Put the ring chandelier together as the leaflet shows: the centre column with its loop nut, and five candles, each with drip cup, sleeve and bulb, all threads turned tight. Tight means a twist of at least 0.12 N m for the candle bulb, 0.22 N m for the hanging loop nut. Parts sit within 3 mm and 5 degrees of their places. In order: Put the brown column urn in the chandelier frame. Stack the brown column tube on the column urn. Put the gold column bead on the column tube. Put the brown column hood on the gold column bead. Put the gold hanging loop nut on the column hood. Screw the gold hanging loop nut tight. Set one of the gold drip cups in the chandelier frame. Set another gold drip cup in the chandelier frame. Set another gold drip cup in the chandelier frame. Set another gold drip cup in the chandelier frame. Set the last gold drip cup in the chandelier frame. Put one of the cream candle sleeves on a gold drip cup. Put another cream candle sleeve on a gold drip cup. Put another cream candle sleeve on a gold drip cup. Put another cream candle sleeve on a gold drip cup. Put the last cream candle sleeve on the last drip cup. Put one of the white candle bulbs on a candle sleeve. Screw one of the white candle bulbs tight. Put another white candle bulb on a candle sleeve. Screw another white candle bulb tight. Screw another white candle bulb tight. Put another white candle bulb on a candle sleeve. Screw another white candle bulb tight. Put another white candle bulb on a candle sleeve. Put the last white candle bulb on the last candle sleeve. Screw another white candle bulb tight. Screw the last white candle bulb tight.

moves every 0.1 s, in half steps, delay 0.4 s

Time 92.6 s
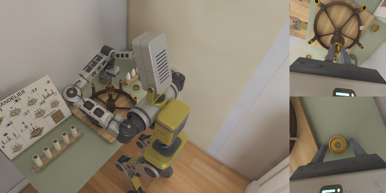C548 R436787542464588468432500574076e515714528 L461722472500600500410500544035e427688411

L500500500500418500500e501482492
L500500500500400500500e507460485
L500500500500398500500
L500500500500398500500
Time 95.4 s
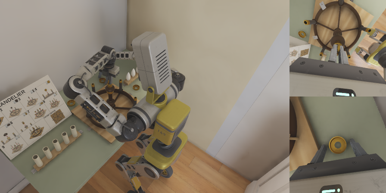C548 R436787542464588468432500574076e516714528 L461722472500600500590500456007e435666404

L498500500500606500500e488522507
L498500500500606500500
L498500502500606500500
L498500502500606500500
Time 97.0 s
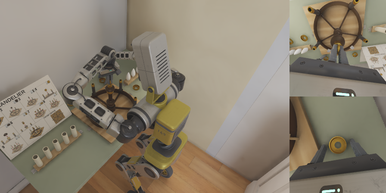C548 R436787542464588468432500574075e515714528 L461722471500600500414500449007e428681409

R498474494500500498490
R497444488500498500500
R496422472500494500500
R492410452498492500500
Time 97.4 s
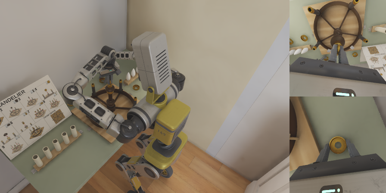C548 R436787542464588468432500574053e516714528 L461722471500600500414500449007e428681409

R490408441498490500500
R489414435500490500500e504438496
R486428423500488500500e497442488
R485442409498484500500e491454483
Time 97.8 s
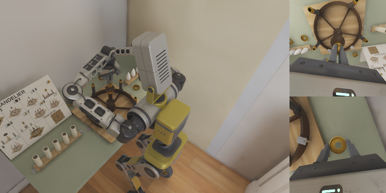C548 R435773537466588467430500572053e518706530 L461722471500600500414500449007e428681409

R485452401498484498500
R485456403500484498500
R483454405500484500500
R486460415500486500500
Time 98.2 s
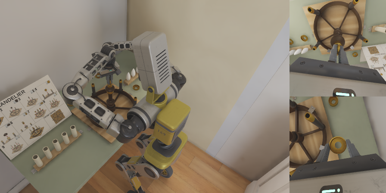C548 R433756521468588464424499565053e520693529 L461722471500600500414500449007e428681409

R492486446498492500500
R496512478498496500500
R498520496
R498512500
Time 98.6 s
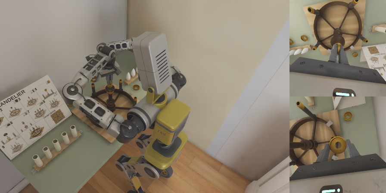C548 R429746500474588461417500556053e515685524 L461722471500600500414500449007e428681409

R500506502
R500504502
hold
hold
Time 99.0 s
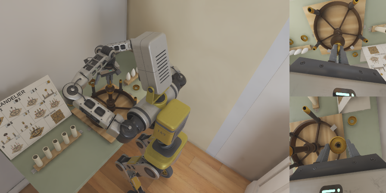C548 R429747495475588459415500553053e513685522 L461722471500600500414500449007e428681409

hold
R500504500
R502506500
R502510502
R500512502
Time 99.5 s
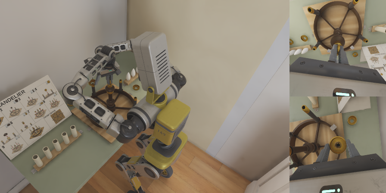C548 R429748495475588459415500553053e513685522 L461722471500600500414500450007e428681409

R500514500
R500514500
hold
hold
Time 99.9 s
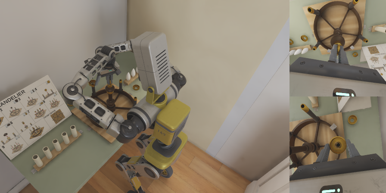C548 R429749495475588459415501553053e513686522 L461722471500600500414500450007e428681409

hold
R498528500
R498556500e492522501
R500576500e490530501
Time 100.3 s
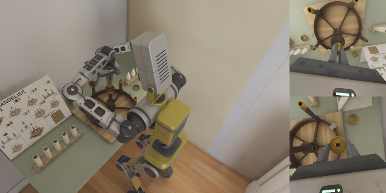C548 R429751495475588459415501553053e513687523 L461722471500600500414500450007e428681409

R500580500500500502500
R500568502
R498546502
R498524500
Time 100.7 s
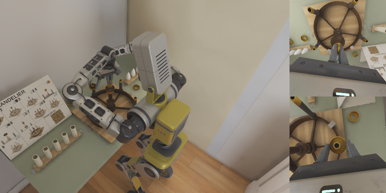C548 R429759495475588459415501553053e512690523 L461722471500600500414500450007e428681409

R500508500
hold
hold
R500500500500500500523 L498500502500500500540
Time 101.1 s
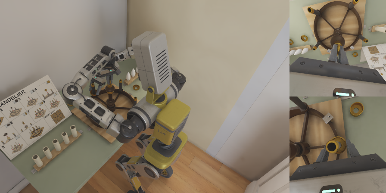C548 R429773495474588459415500553053e510697523 L461722471500600500414500450007e428681409

L498500502500500500540
L500500500500502500540
L502500500500502500529
hold
L500500500
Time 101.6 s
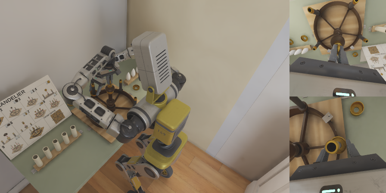C548 R429773495474588459415500553055e510698523 L461722472500600500414500450019e428681409

R500496502 L500496500
R505472510 L498472500498496500500
R513450519 L496452502498490498500
R537448537 L489462509498474498500
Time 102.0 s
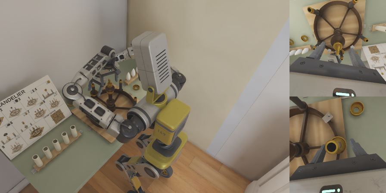C548 R429773495474588459415500553076e510698523 L461722472500600500413500451076e428681409

R560460556500498498500 L479484518496456496500
R575474569500496498500e571478539 L474496522496446496500
R582486572500494500500e577488538 L473500520496444496500
R583490572500494500500e579494534 L473500520496444494500
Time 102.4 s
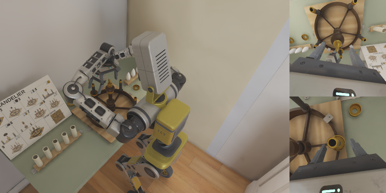C548 R430767497474588459415500553076e512694524 L460717472500600499415500447076e430679409

R583492572500494500500e576498528 L474500522498446494500
R587494564500492498500 L474500522498446494500
R592498553500488498500 L474500522498446494500
R601506531500480500500e584522520 L474500522500446494500e504494504
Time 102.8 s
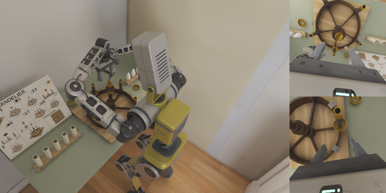C548 R446761511475588459414500551076e528690533 L455715476504600497441500420076e431677411

R607516508500472500500 L474500522500444494500
R607522486500468498500 L474498522500444496500
R606526470500466498500 L474500522502446494500
R606526468500470498500e580530498 L474500522504446494500
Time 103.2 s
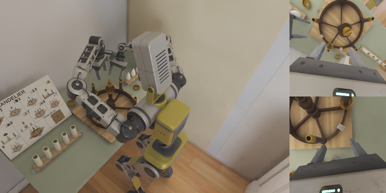C548 R465759526478588457411500546076e546690539 L449715481510599497479500402076e432678413

R606524472500476498500 L474502522502446494500
R607522478500482500500 L471510518502446496500
R607520482500486500500 L471518514504446496500
R607518486500492498500 L471522508506446496500
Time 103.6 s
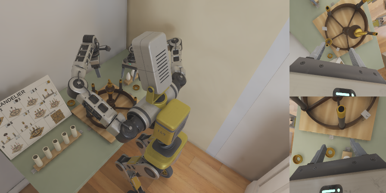C548 R489764524488588453403499524076e564695541 L443714486515599503521500402076e433677414

R610518490500494498500 L468530502506444496500
R610518492 L468538498506444496500
R608520492500496498500 L468542494506446496500
R602524493500496498500 L468544494506446498500
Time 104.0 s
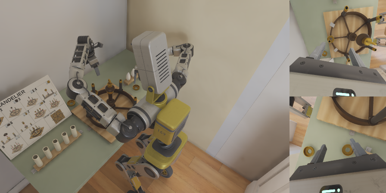C548 R513768519494588453400499510076e585702537 L437717490516598511559500420076e432678413

R590528493500496498500 L468544494506446498500e488504469
R554534496 L465544493506446498500
R518534499 L465544493506444500500
R502524500 L463546493506444500500
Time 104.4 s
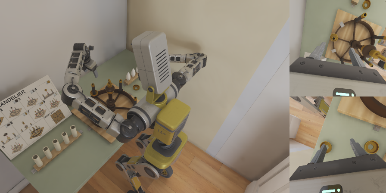C548 R537773517496588453400499506076e607711524 L430724490512597522587500451076e427681406

R500510502 L465544491506446502500
L465544491506446502500
L465544493506444502500
L463546493506444502500
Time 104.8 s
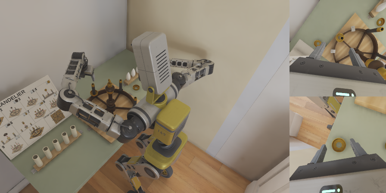C548 R549779515498588452400500505076e616715515 L423734488503596529600500492076e425682400

L463544493506444504500
L463544493506444504500
L463544493506446504500
L464546495504446506500e508502527
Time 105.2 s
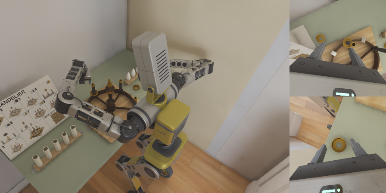C548 R549781516498588452400500505076e615715515 L415745486489594532594500533076e423683397

L464544495502444506500
L464544495502444506500
L463546493502444506500
L463544493502444506500
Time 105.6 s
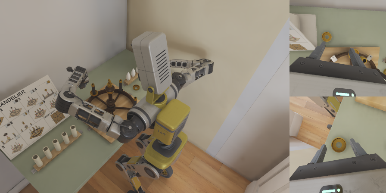C548 R549781516498588452400500505076e615715515 L407755485474592528572500569076e424685400

L465544493503446508500
L469548492503450508500e507552536
L473552492500456506500
L484548495500472504500
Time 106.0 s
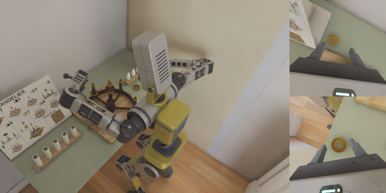C548 R549781516498588452400500505076e615714516 L398765483460590516537500593076e426688408

L494536500
L500522500500500500500
L500510498
hold
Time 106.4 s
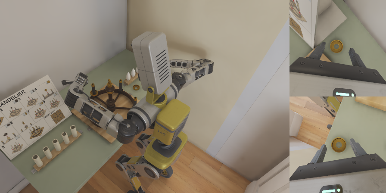C548 R549781516498588452400500505076e615715515 L391776481453588499499500600076e428698417

hold
hold
R500514500 L498512500
R500528500 L498524502
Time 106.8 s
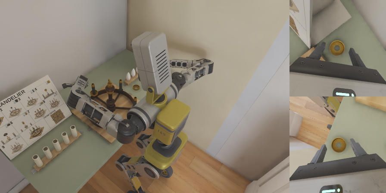C548 R549781516498588452400500505076e615715515 L391781481452588498495500600076e428702419

R500530500 L498528502
R500524502e489488513 L500524500
R500512502 L500512500
hold
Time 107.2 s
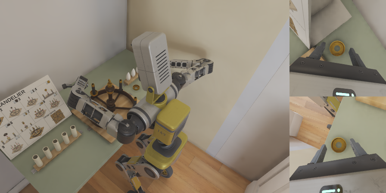C548 R549783516498588452400500504076e615715516 L390783481452588498495500600076e428702419

R500500500
hold
R500500500500498500460 L500500500500500500460
R500500500500498500460 L500500500500500500460
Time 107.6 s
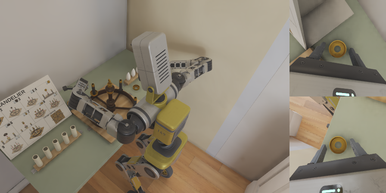C548 R549787516498588452400500504076e613713518 L390787482452588498495500600076e429706420

R500500500500500500460 L500500500500500500460
R500500498500500500490 L500500500500500500490
R500496498500500500490 L502496500500500500490
R496474496498500500490 L504478498500500500490
R491450493 L510454495
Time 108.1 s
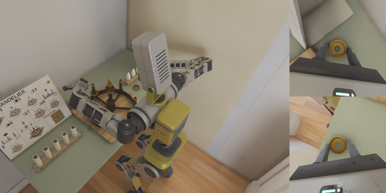C548 R549787516498588452400500504053e613713518 L390787482452588498495500600052e429706420

R478432480500500500500 L525436488
R465424464 L541426479
R455424455 L544422467
R446432452 L541424455
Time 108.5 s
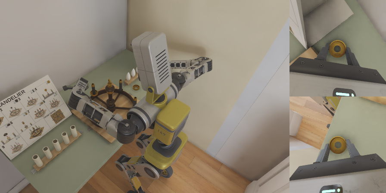C548 R549785515498588452400500504053e614713518 L391785481452588498495500600051e429704419

R440442446 L542428449
R434450443 L548434446
R431456439 L556442444
R431460437 L560450441
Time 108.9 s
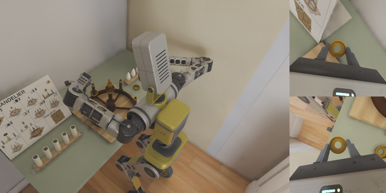C548 R542769509498588452400500504053e613712519 L398769477452588498496500600051e427691412

R433462435e413458544 L564456441
R433464435e407454541 L566460443
R431464435e398454534 L564468443
R431466433e391452524 L556478450
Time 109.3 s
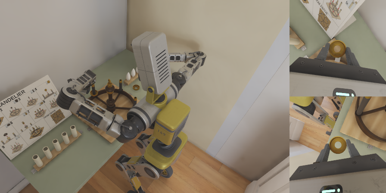C548 R528757496499588452400500504053e600708529 L409755465452588498496499600051e426679400

R433470437e395454512 L536498469
R442478444e410464505 L513514491
R463496467 L502516500
R485514489 L500510500
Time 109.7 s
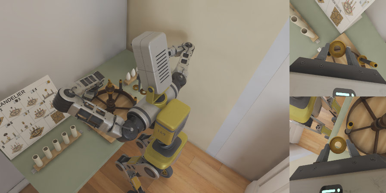C548 R513749482499588452400501503053e579698539 L423746453452588498496500600051e427671390

R496516500 L502506500
R498510500 L500504500
R498508500
hold
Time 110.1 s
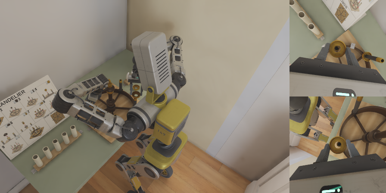C548 R502745470499588452400501504053e560691540 L427747449452588498495500600051e427671389

hold
R500500502
hold
hold
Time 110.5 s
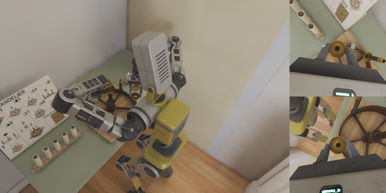C548 R501747470498588452400500504053e559692540 L428748449452588498495500600051e427671389

R502502500 L500502500
R502506502 L498506500
R502510502 L500510500
R500512500 L500512500
R500514500 L500512500
R500512500 L500512500
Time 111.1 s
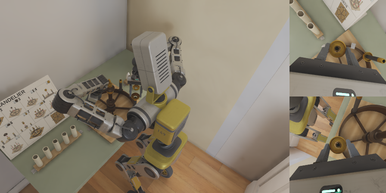C548 R501748470498588452400500504053e559692540 L427748449452588498495500600051e427671389

R500508500 L500508500
hold
hold
hold
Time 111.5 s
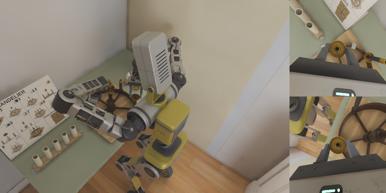C548 R501751470498588452400500504053e559693541 L427751449452588498495500600051e426673390

R500526500 L500526500
R500554500 L500556500
R500574500e482524501 L500576500
R500580500 L500580500
R500568500 L500566500
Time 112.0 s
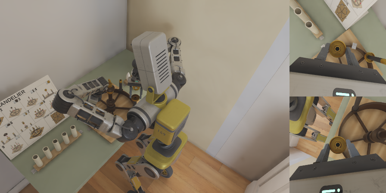C548 R501752470498588452400500504053e559694541 L427751449452588498495500600051e426673390

R500546500 L500546500
R500522500 L500522500
L502506500
hold
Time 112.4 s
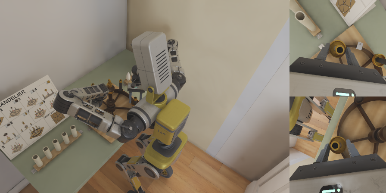C548 R501767470498588452400500504053e555699541 L427767449452588497495500600051e424681396

hold
R500500500500500500523 L500502500500500500520
hold
hold
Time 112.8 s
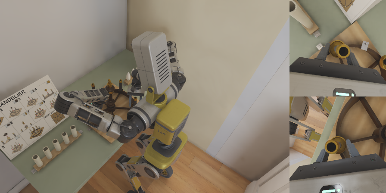C548 R501773470498588452400500504053e554702542 L427773449452588498495500600051e423685398

hold
R500486504 L504486500
R501464512 L512462501
R500454524500510500500 L500448496500500498500e506466475
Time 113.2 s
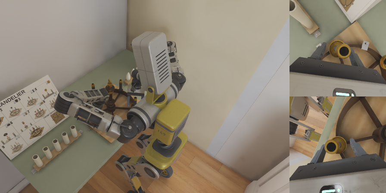C548 R501773470498588452400500504076e554702542 L427773449452588498495500600071e423685398

R497458536500526500500 L469450484499500492500e500470446
R497472544500540500500 L440460472501498486500
R498490554500548500500 L423474464501498484500
R501500568500550498500 L424484451500500478500
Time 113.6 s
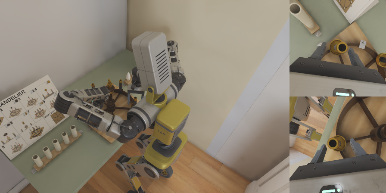C548 R501768472497588452400500505076e556701542 L429768449452588498496500600071e423683397

R506500580500550498500 L439486436502500472500
R506500588500552500500 L464486422502500468500e502540390
R507504590500552500500 L490482421502500466500
R504512588500552500500 L509486425502500466500
